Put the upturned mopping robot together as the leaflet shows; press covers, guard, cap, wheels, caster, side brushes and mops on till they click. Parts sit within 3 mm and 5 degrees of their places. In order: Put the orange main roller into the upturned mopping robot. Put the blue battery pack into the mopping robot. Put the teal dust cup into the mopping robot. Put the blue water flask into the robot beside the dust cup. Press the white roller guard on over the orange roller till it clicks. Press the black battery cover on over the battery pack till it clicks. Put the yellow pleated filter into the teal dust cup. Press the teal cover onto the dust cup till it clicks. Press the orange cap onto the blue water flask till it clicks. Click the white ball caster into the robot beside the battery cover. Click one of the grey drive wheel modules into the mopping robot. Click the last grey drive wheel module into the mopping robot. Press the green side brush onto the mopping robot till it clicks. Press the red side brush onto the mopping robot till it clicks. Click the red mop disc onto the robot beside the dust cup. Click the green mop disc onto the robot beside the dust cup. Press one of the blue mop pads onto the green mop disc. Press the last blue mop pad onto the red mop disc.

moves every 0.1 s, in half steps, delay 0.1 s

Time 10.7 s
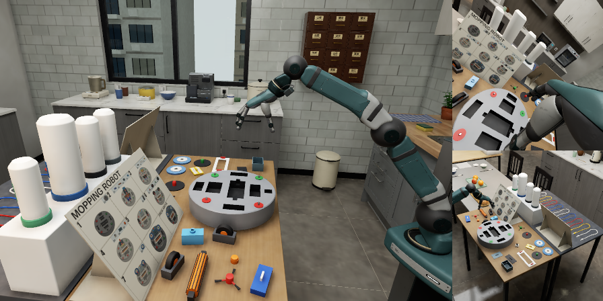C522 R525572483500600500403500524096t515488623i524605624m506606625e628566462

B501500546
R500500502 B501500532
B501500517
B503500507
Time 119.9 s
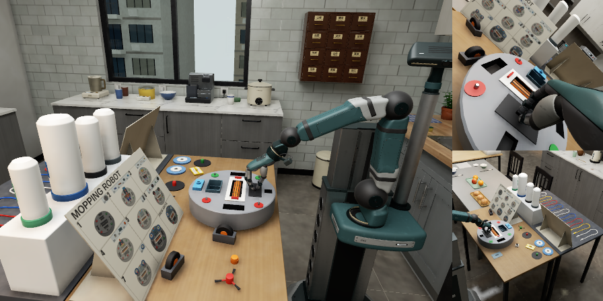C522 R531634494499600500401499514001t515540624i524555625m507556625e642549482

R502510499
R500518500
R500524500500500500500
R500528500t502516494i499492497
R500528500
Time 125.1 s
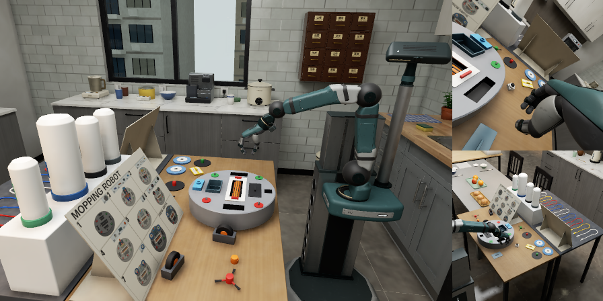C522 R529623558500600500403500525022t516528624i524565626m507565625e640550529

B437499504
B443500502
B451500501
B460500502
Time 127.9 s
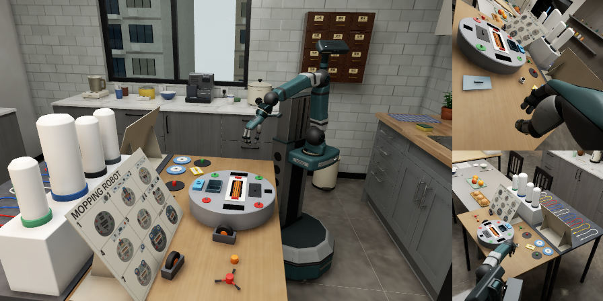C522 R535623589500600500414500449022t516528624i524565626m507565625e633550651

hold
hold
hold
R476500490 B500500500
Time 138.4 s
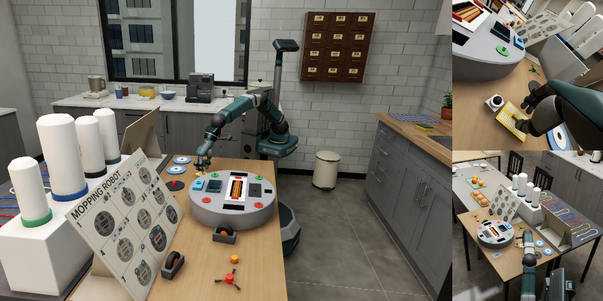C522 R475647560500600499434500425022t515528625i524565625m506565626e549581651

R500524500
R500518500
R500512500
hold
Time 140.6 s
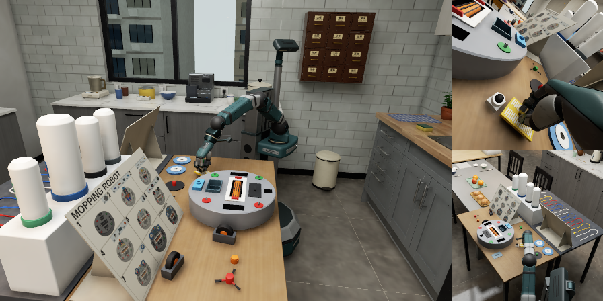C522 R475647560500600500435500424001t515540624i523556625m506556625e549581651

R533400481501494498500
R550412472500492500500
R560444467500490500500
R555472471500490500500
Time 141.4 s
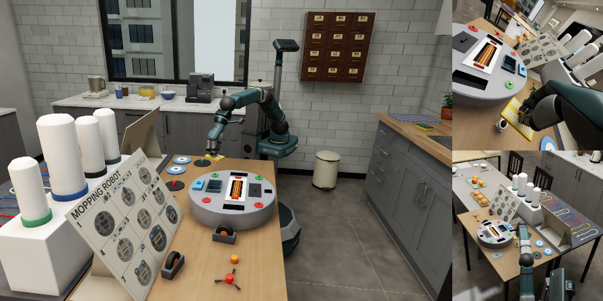C522 R489624553500600500441500419001t515540624i523556625m506556625e555577650

hold
hold
hold
B502500498
B507500495
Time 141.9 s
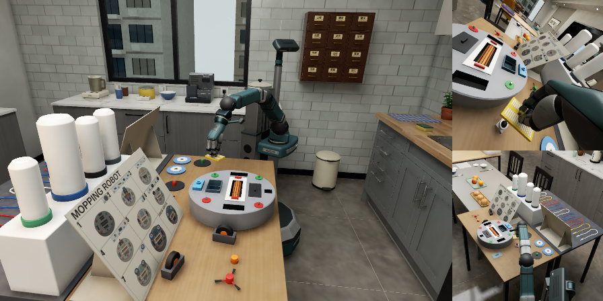C522 R489624552500600500441500419001t515540624i523556625m506556625e555577650

B513500491
B518500488
B522500485
B527500481
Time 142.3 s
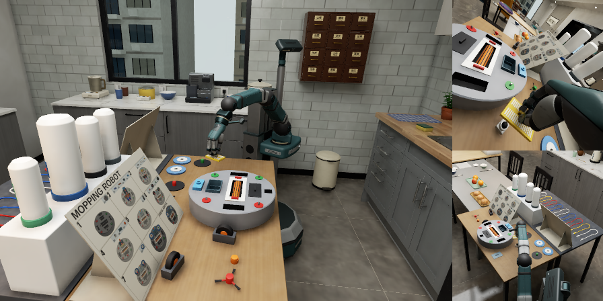C522 R490624552500600500439500421001t515540624i523556625m506556625e558577648

B533499477
R500500500 B538499474
B542499472
B546499470
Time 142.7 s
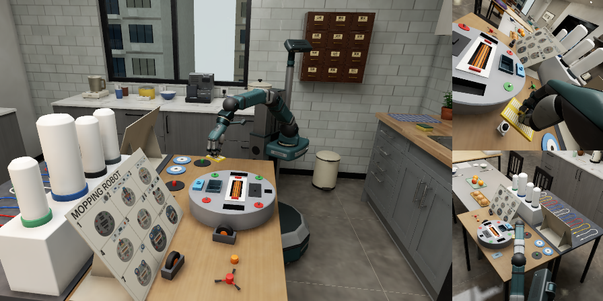C522 R491624550500600500434500425001t515540624i523556625m506556625e564577642

R499500502 B550498465
B554498462
B558498461
B562498460
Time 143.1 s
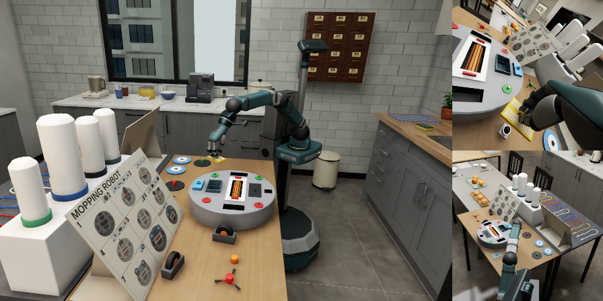C522 R492624547500600500426500432001t515540624i523556625m506556625e574577632

B565497456
B567497454
B570497453
B572497452
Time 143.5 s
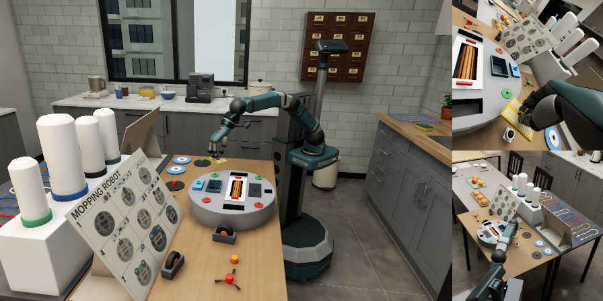C522 R493624544500600500419500441001t515540624i523556625m506556625e585577617

B574496450
B576496449
B577496449
B577496449
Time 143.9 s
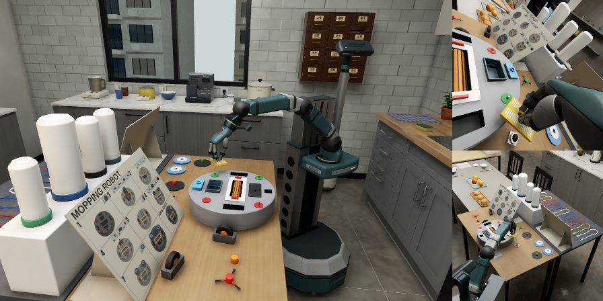C522 R494624539500600500411500455001t515540624i523556625m506556625e596577598

B578496448
B579496448
B578496448
B577496448
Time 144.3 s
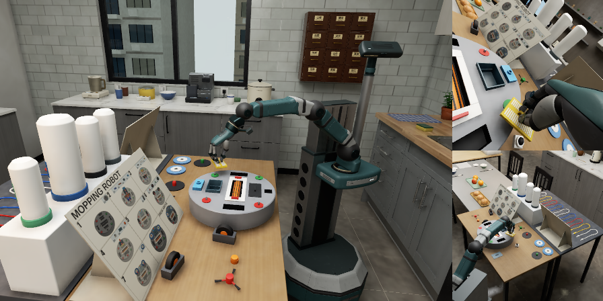C522 R494624533500600500405500469001t515540624i523556625m506556625e604577576

B576496449
B575496450
B574496451
B572497452
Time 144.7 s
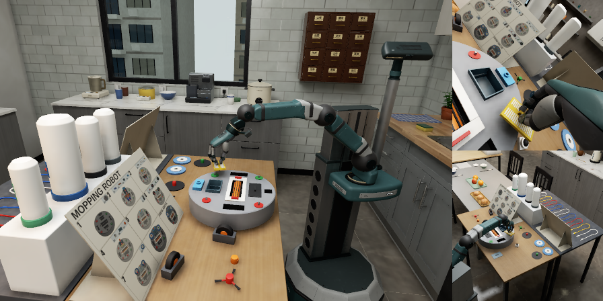C522 R494624529500600500401500484001t515540624i523556625m506556625e609577554

B569497455
B567497455
B564497456
B560497460
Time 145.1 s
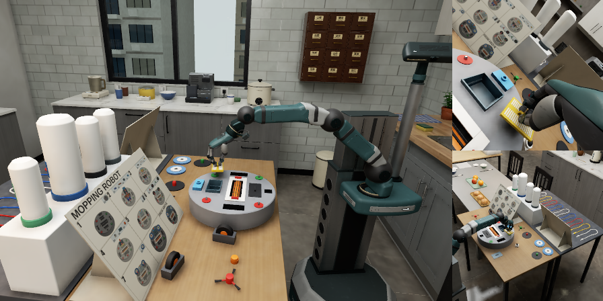C522 R493624524500600500400500498001t515540624i523556625m506556625e610577533

Rt501513495 B557497462
B554498465
B550498468
B545498471
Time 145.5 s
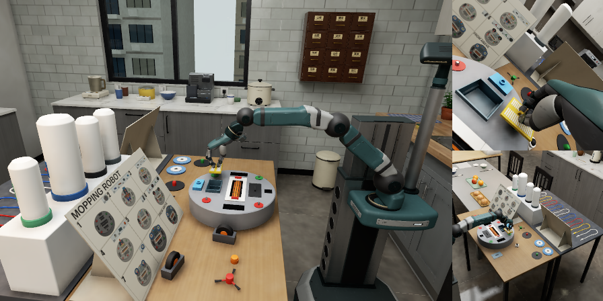C522 R491624521500600500400500509001t515540624i523556625m506556625e609577516

B541498473
B536499478
B532499482
R499498498 B527499485
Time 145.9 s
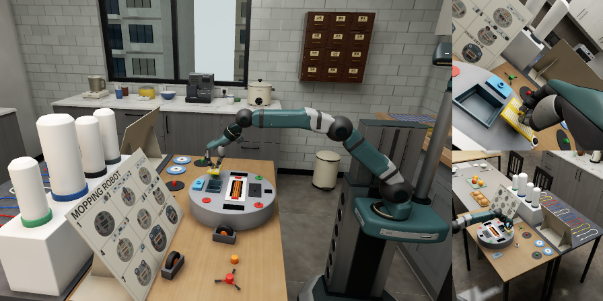C522 R490624519500600500401500516001t515540624i523556625m506556625e607577504

B522499488
B516500492
B511500494
B506500496
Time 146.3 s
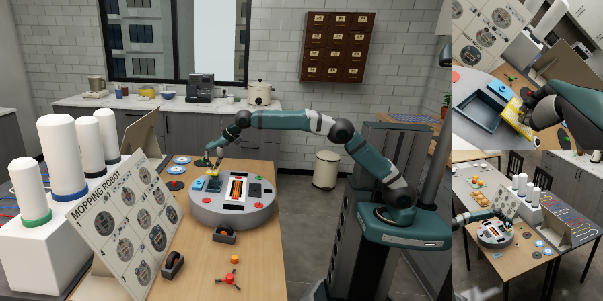C522 R489624517500600500402500520001t515540624i523556625m506556625e605577497

hold
hold
hold
R501500478500496500500 B500500500
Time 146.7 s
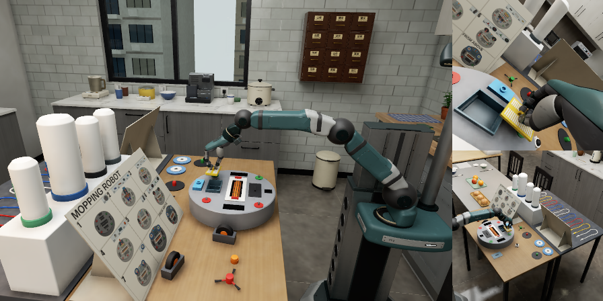C522 R489624516500600500402500520001t515540624i523556625m506556625e605577496

R502500453500492500500
R506500431500490500500
R508500426500488500500
R505506440500490500500
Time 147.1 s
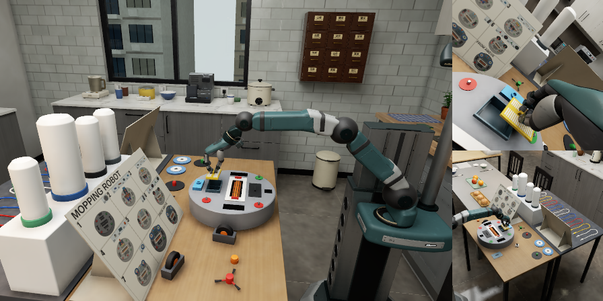C522 R490624506500600500401500515001t515540624i523556625m506556625e606575493

R504514461500494500500
R502516481
R501510493
R501506497
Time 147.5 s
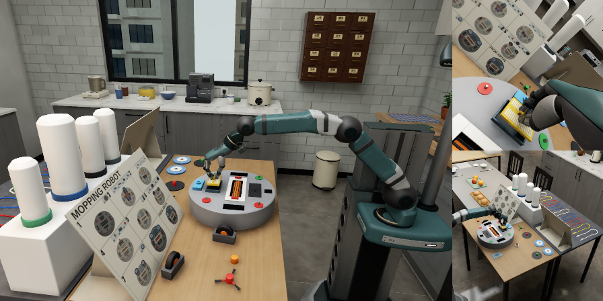C522 R490626499500600500401500511001t515540624i523556625m506556625e608573490

R499506498
hold
hold
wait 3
R501504502
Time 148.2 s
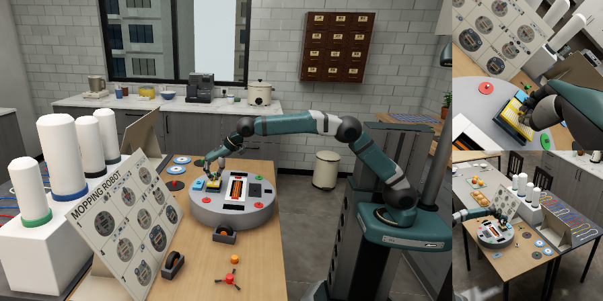C522 R490627499500600500401500511001t515540624i523556625m506556625e608573490

R501510502
R501512502
R500512500
R500512500
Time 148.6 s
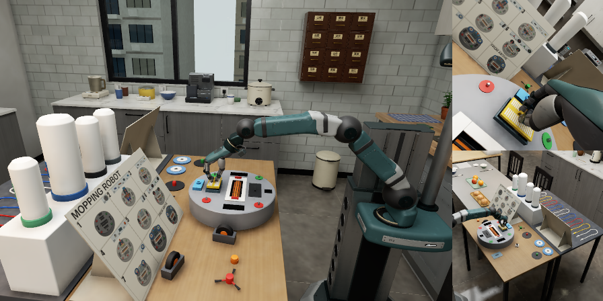C522 R490629499500600500401500511001t515540624i523556625m506556625e608573490

R500512500
hold
hold
hold
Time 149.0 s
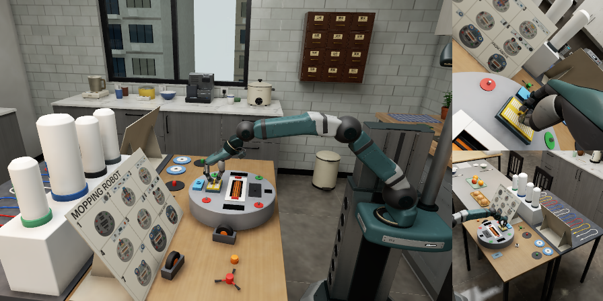C522 R490631499500600500401500511001t515540624i523556625m506556625e608573490

R500508500
R500516500
R500518500
R500514500t501509497i499494498m500495498
Rt500503499i500498499m500498499
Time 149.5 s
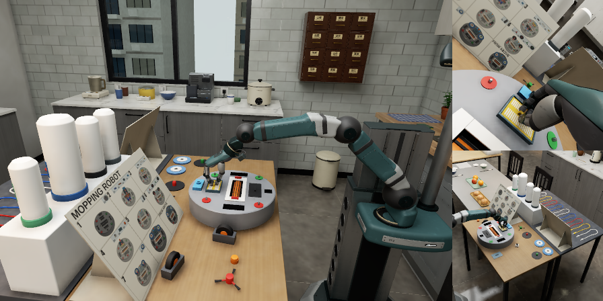C522 R490634499500600500401500511001t515540624i523556625m506556625e607574490

Rt500499500i500501500m500501500
Rt500497500i500504500m500503500
Rm500503500
hold
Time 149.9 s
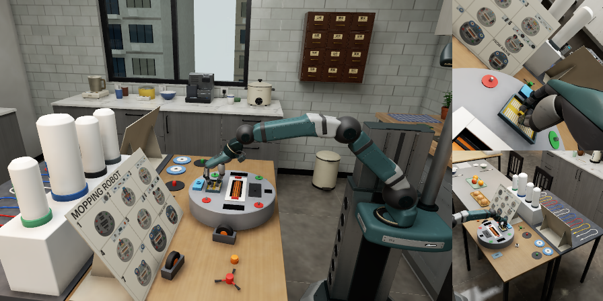C522 R490635499500600500401500511005t515538624i524558625m506558625e607574490

Rt500497500
hold
hold
Rt501498500
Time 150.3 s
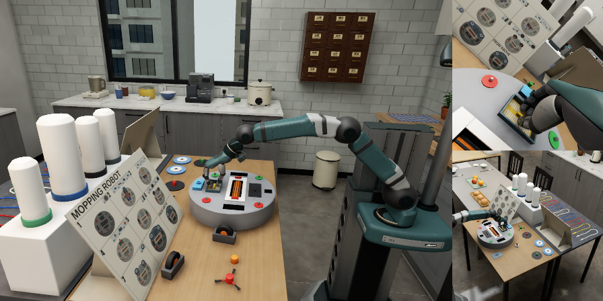C522 R490635499500600500401500511010t514535624i523560625m506560625e607574490

Rm501501500
R500498500t500494500i500505500m501506500
R500482500
R500466500
R500456500
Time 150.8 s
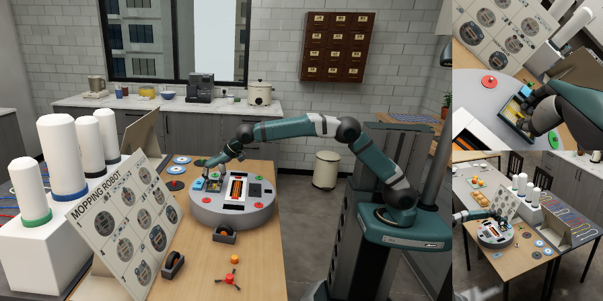C522 R490633499500600500401500511019t515530624i523564625m507564625e607574490

R500460500
R500474500
hold
hold
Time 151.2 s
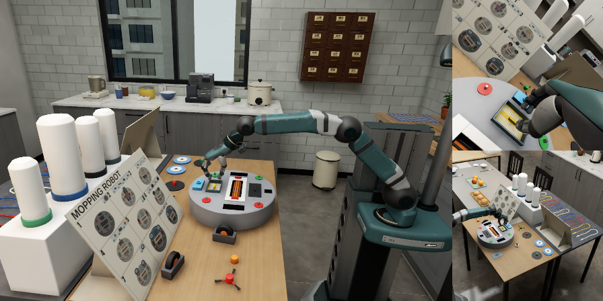C522 R490626499499600500401500511022t515528624i524565625m507566625e608573490

hold
B499500501
B496500503
B492500506
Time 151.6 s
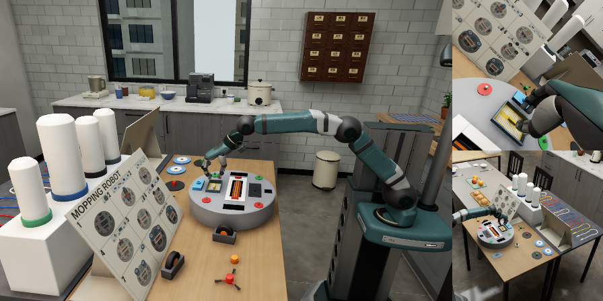C522 R490626499500600500401500511022t515528624i524565625m507566625e608573490

B487500509
B482500512
B478500515
B473500518
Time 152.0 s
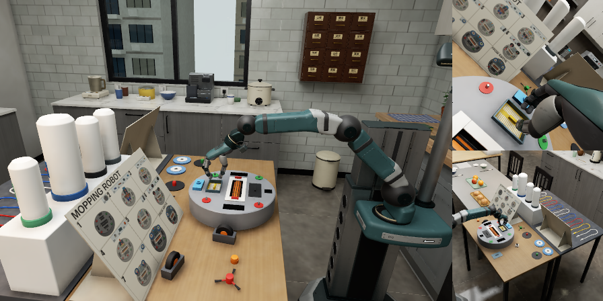C522 R491626499500600500400500508022t515528624i524565625m507566625e609573493

B469499521
R502500499 B465499524
B461499526
B457499528
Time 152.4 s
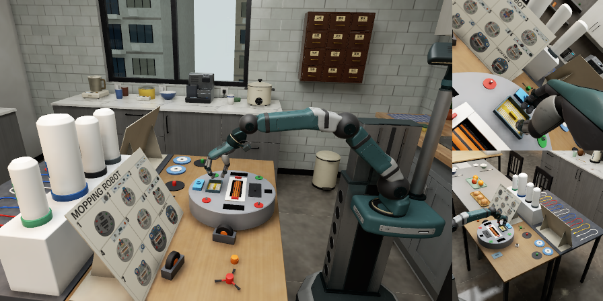C522 R494626501500600500400500501022t515528624i524565625m507566625e611573502

B453499532
B449498535
B446498538
B442498540
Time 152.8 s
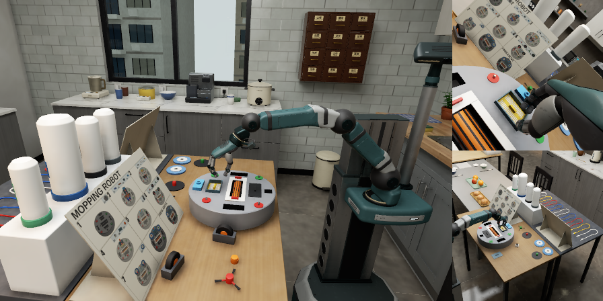C522 R496626503500600500400500493022t515528624i524565625m507566625e613573516

R500500500 B439498541
B436497544
B434497546
R500500498 B432497547
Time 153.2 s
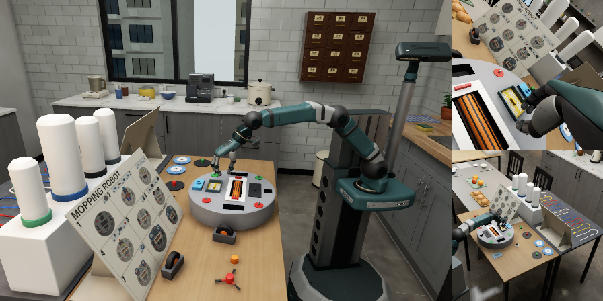C522 R500626507500600500402500481022t515528624i524565625m507566625e614573534

B429497548
B427497550
B426496551
B425496553
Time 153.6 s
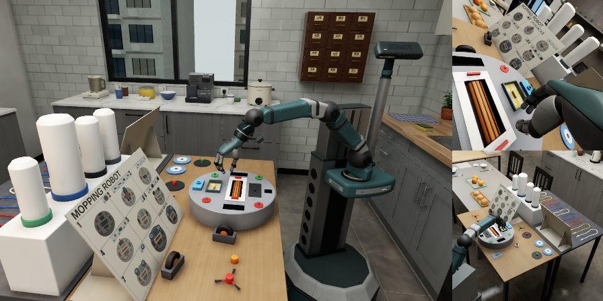C522 R503626513500600500405500467022t515528624i524565625m507566625e613573555

B424496552
B422496552
B421496554
B421496554
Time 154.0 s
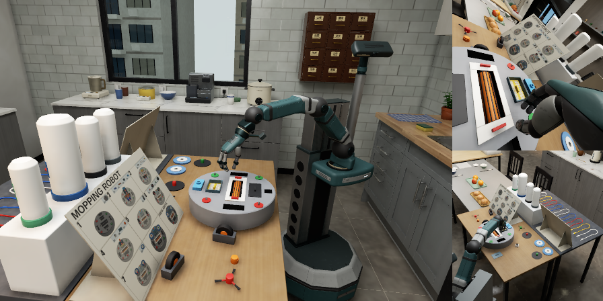C522 R506626518500600500412500453022t515528624i524565625m507566625e608573577

B421496554
B421496554
B422496554
B423496553
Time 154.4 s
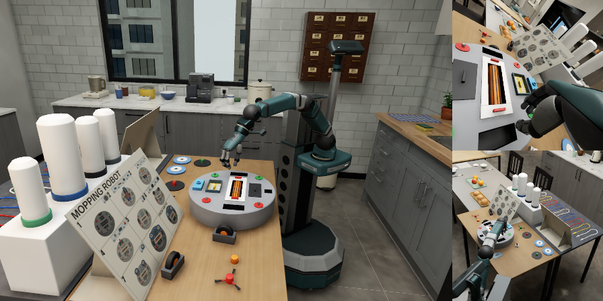C522 R508626526500600500421500438022t515528624i524565625m507566625e599573599

B424496553
B425496552
B426496550
B427496549
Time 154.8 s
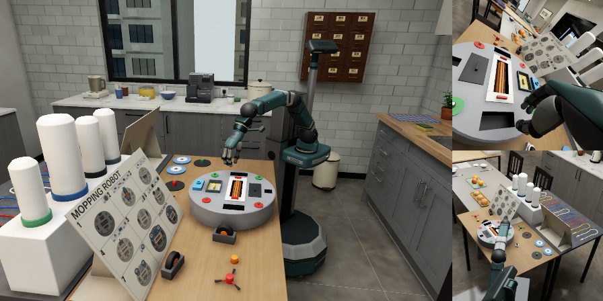C522 R509626531500600499431499428022t515528624i524565625m507566625e587573619

B430496547
B433496545
B436497543
B438497541
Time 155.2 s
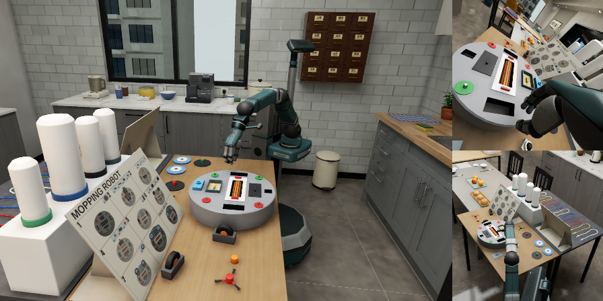C522 R509626538500600499443500418022t515528624i524565625m507566625e574573635

B440497539
B443497537
B447498533
B451498530
